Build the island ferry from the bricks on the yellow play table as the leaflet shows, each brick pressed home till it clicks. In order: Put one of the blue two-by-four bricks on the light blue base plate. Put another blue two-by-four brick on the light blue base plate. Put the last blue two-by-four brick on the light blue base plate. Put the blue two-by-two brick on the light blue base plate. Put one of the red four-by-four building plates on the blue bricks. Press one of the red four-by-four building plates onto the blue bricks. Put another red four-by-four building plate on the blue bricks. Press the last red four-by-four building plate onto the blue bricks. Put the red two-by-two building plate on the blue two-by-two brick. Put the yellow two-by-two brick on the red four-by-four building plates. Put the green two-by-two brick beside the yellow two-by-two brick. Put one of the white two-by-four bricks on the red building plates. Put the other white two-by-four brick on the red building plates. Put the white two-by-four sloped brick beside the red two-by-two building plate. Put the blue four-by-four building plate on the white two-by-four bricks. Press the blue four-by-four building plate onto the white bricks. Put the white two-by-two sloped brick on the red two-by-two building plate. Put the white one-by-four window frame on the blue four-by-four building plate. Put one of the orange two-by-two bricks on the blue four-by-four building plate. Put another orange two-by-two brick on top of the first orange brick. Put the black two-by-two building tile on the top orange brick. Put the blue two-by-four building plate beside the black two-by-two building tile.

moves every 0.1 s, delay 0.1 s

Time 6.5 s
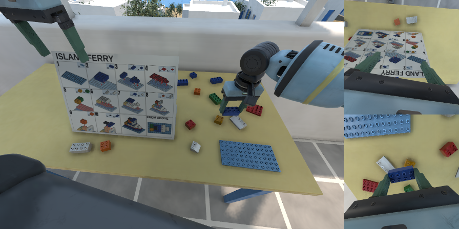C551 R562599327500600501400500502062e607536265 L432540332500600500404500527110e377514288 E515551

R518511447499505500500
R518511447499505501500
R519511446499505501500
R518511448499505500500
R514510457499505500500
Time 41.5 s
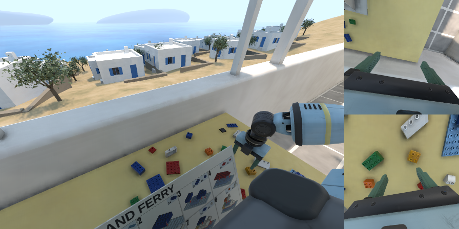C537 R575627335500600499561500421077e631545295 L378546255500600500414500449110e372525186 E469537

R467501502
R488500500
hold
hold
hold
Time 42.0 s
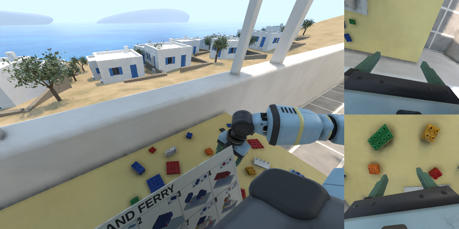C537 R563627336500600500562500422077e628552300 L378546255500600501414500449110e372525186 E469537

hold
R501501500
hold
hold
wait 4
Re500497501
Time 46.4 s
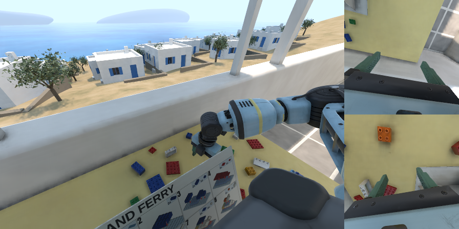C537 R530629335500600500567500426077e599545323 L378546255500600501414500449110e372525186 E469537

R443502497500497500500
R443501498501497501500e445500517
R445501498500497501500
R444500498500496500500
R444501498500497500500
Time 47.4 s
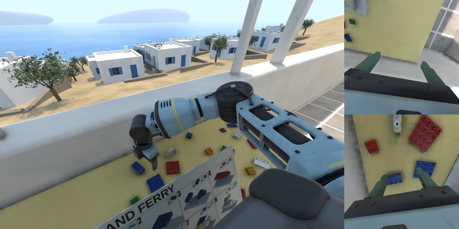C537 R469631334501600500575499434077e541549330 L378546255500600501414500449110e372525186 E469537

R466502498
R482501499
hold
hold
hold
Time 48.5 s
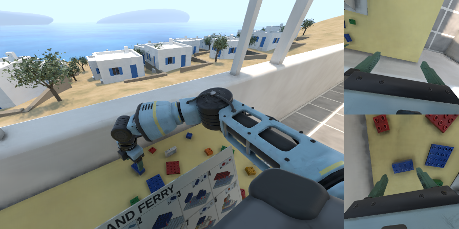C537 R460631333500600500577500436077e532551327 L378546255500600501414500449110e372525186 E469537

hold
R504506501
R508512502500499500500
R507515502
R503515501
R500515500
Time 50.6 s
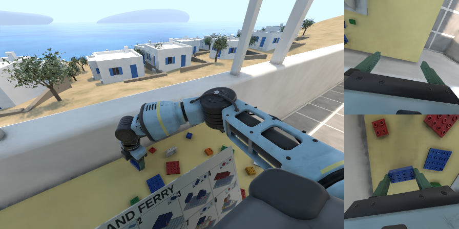C537 R465629334500600501577501436062e538548329 L378546255500600501414500449110e372525186 E469537

R544493504500503499500
R551498506499504500500
R554500505499504500500e551493506
R554500505500503500500e551492502
R554500505500503500500e550495499
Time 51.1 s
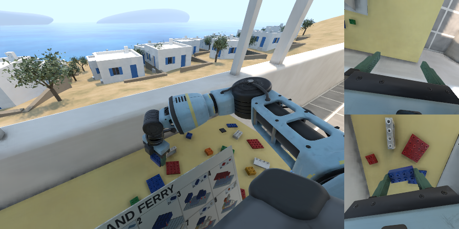C537 R492627336500600501573501431062e563545332 L378546255500600501414500449110e372525186 E469537

R554500505499503499500
R555501505499503499500
R554499505500504500500
R555501505500504500500e551498484
R555501505500503499500
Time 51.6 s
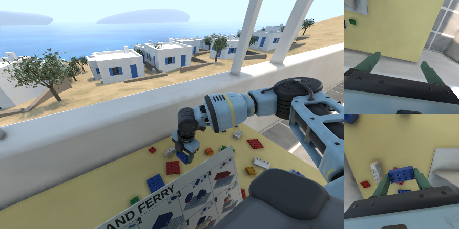C537 R521626338500600500568501427062e592544327 L378546255500600501414500449110e372525186 E469537

R554502505500503499500
R554503504500503499500
R555502503500503500500
R554502500500504500500
R554502495499504500500
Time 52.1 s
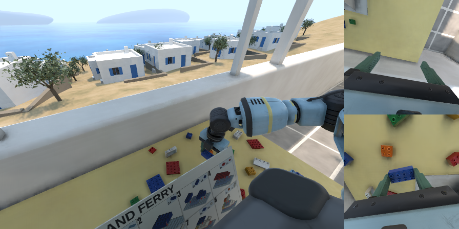C537 R550628340500600501563501423062e617546312 L378546255500600501414500449110e372525186 E469537

R553502490500503500500
R552502485500503500500
R550502481500504499500
R549502477500504499500e530508448
R548502474499503500500
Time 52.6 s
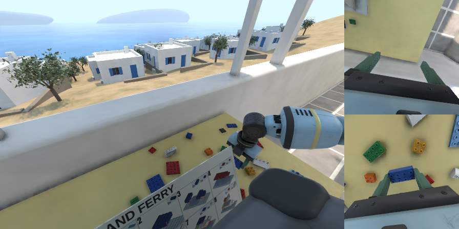C537 R578628331501600501558500419062e636549287 L378546255500600501414500449110e372525186 E469537

R547502473500503500500
R548502473500503500500
R547502474500503500500e513503444
R547502474499504500500e508502446
R547502473500504500500e504498447
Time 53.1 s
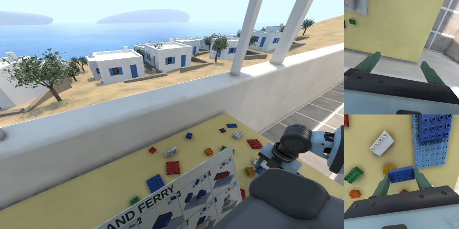C537 R604629316500600500553500415062e645551256 L378546255500600500414500449110e372525186 E469537

R546502474500503499500e501495452
R539502478500503499500e499495462
R528502484e498496474
R516501491e498498488
hold
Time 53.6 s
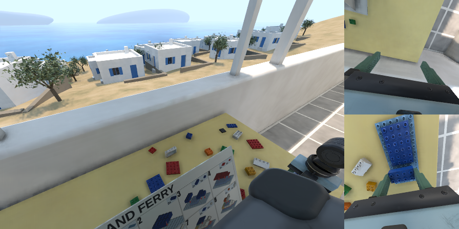C537 R621630306500600500550500413062e644549237 L378546255500600500414500449110e372525186 E469537

hold
hold
R499506499
R498511497500501500500
R498510498
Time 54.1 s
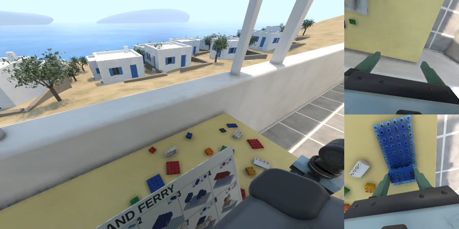C537 R621632305501600500549500413062e644549238 L378546255500600501414500449110e372525186 E469537

R500507499
R501510500e500505502
R502513500e500507501
R502511501
R502507501
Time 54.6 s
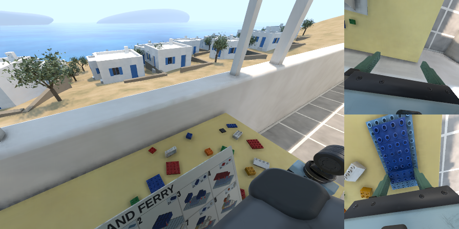C537 R621638305501600500549500413062e644551239 L378546255500600500414500449110e372525186 E469537

R501503502
R500503502
R499503502
R498503501
R498502500
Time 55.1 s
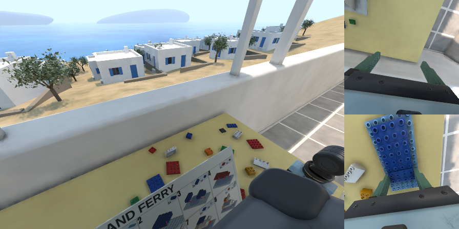C537 R621638306500600501549501413062e644551240 L378546255500600501414500449110e372525186 E469537

hold
R499505499
R500508499
R500510499
R500512499
R500514499500500499500
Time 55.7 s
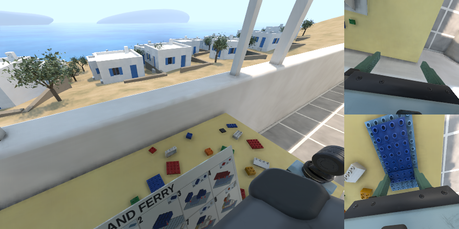C537 R622638306501600501549501413062e645551241 L378546255500600501414501449110e372525187 E469537

R500515499
R500516499498500501500
R500512499497499503500
hold
hold
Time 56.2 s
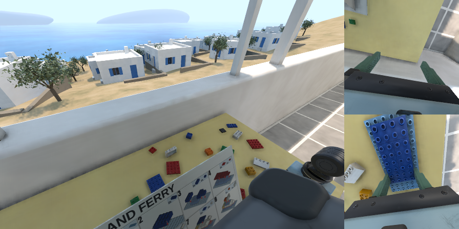C537 R621639306500600501549501413063e645551241 L378547255500600501414501449110e372525187 E469537

hold
R500507499
R501502499498500502510e500501499
R500501499498499502509e500501500
R500501499499499501500e500501500
hold
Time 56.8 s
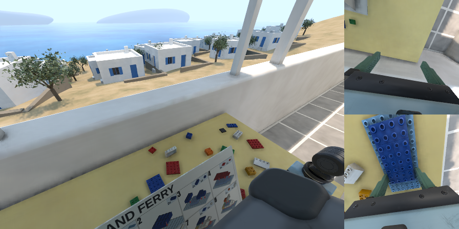C537 R621639305499600500549500413071e644551240 L378546255500600501414500449110e372525186 E469537

R500496500
R500480501
R498466501e499492492
R488469509500498500500e500496505
R476482520500496500474e502502523
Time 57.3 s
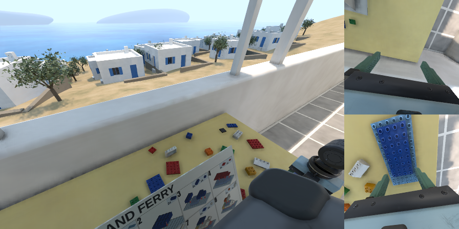C537 R619628307499600500550500414071e644549239 L378546255500600500414500449110e372525186 E469537

R465493530500493500500e502503542
R460500534500492500500e499504553
R457502535500492500500e496502557
R457502536500493500500e489502560
R457502535500492500500
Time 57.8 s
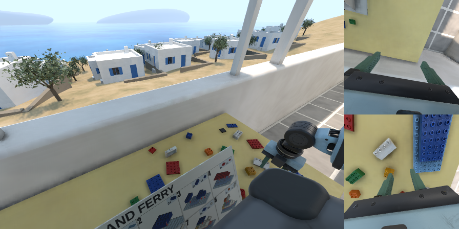C537 R598628325499600499562500421045e643551267 L378546255500600501414500449110e372525186 E469537

R457501536501492500500
R457502536501492500500
R457502536500492500500
R456501536500492500500
R457501535501492500500
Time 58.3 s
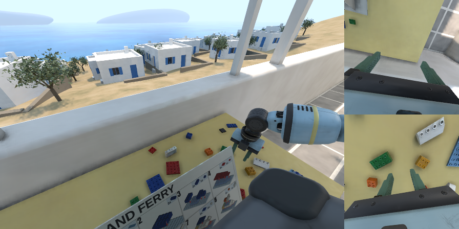C537 R575629345499600499573500432045e629548298 L378546255500600500414500449110e372525186 E469537

R457502535501492500500e462495544
R457502536501492500500e459493541
R457501537501492500500
R457501536501493500500
R456501535501492500500
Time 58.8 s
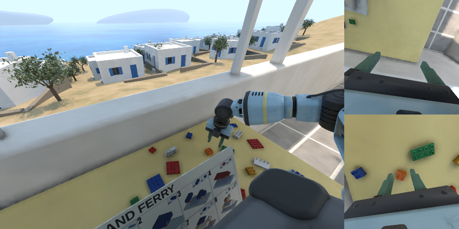C537 R552630364499600500582500443045e607545319 L378546255500600500414500449110e372525186 E469537

R457502535500492500500
R457501536501492500500
R459501534501493500500e447505518
R465501529501494500500e452505513
R474501522501495500500
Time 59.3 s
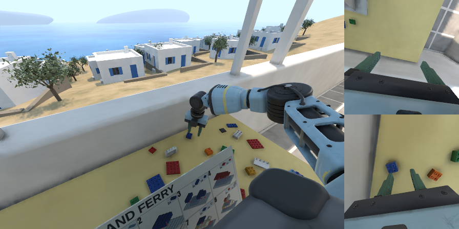C537 R530631383499600499589500455045e579549330 L378546255500600501414500449110e372525186 E469537

R487502511
R497500504
hold
hold
R504506501
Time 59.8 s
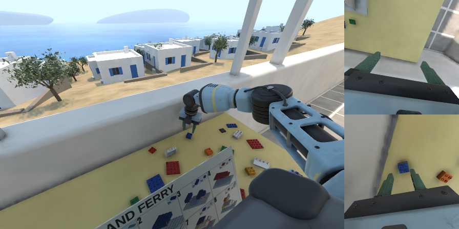C537 R527632386500600500590500457045e574550331 L378546255500600501414500449110e372525186 E469537

R507512501
R506514500
R502513500
R500514500
R500514500
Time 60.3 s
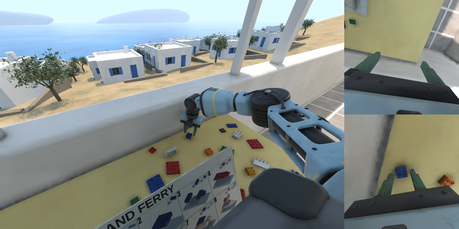C537 R529638386499600500590500457045e574554331 L378546255500600501414500449110e372525186 E469537

R500510500
R500505500
hold
hold
R500500500500500500460
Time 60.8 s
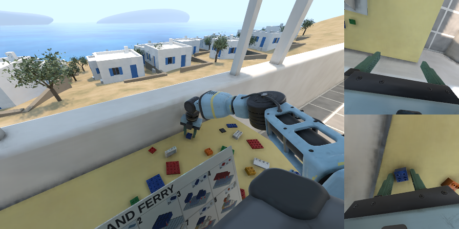C537 R529641386500600500590500457045e573555331 L378546255500600501414500449110e372525186 E469537

R500500500500500500460
R500500500500500500463
hold
R500497500
R500477500
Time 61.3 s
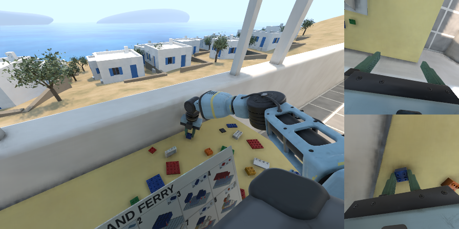C537 R529641386500600500590500457030e573555331 L378546255500600500414500449110e372525186 E469537

R502458498e514475500
R511463489500502500500e525475497
R522482478499505499500e535484492
R532495470499507500500e544491488
R537500466499507500500e550495482
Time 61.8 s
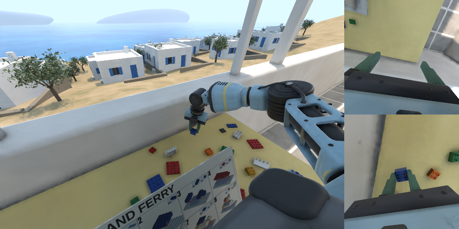C537 R537627378500600500587500451030e589545328 L378546255500600501414500449110e372525186 E469537

R539502463500508500500e549498479
R539502462500508500500e548499475
R539502462499508500500e546500472
R539503462499508500500e542503470
R539502463499508500500
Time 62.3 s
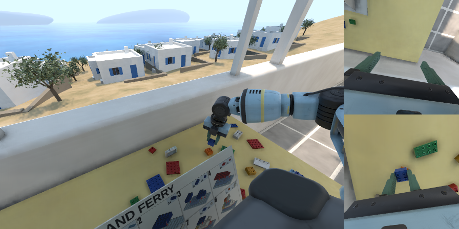C537 R558627357500600501579501439030e615545313 L378546255500600500414500449110e372525186 E469537

R539503463499508500500
R539503462499508500500
R539502462499508500500
R540502462499508500500
R539503463500508500500
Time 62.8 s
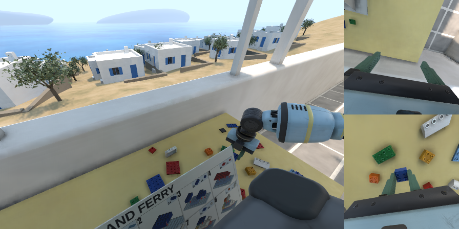C537 R579628336500600500569500428030e634549290 L378546255500600501414500449110e372525186 E469537

R538503463500508500500e524506446
R539502463499508500500e521506443
R538502463499507500500e516504443
R539503462500507500500e511501440
R539503462500508500500e507497440
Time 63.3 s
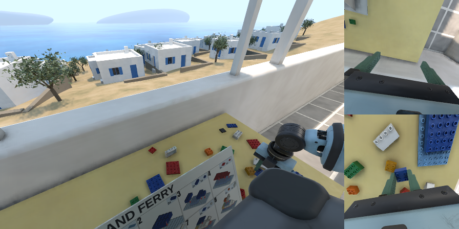C537 R599630316500600500558501418030e644551258 L378546255500600501414500449110e372525186 E469537

R538502464500508500500e502496443
R531501470500507500500e499495453
R523501478499505500500e498495467
R513501488e498498485
hold
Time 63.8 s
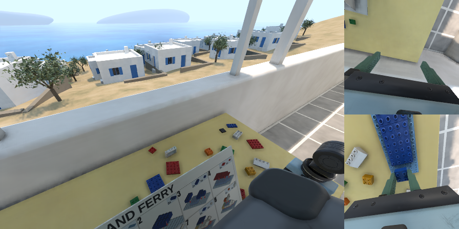C537 R614630302499600500549500413030e644549237 L378546255500600500414500449110e372525186 E469537

hold
hold
R500507499
R500514499
R500517501
